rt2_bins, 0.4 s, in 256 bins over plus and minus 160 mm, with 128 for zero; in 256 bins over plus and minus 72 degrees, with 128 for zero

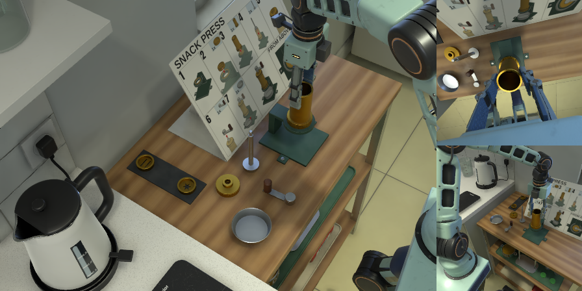R 437 -199 186, 0 0 -100, -9 -100 0, 50. Base. Camera 155 686 1176, 31 -53 -79, -89 -45 -5

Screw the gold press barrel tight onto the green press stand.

0 128 128 128 128 128 187 135 128 128 128
